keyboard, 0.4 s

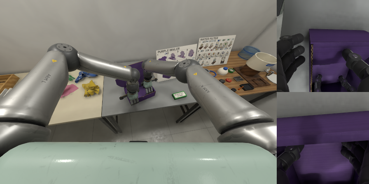R 75 714 505, 1 100 -1, 42 -1 -91, 67, tips 0 -44 145, 23 41 146, 0 41 146, -23 41 146. L -53 656 382, -8 98 18, -43 -20 88, 67, tips 0 44 144, 23 -41 147, 0 -41 147, -23 -41 147. Base. Head 0 56. Camera 1554, 0 83 56, 100 0 0

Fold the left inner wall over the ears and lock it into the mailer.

R> x15 thumb 0 1 -1 index 0 1 1 L> d13 f20 w12 k13 j1 x1 thumb 0 -1 1
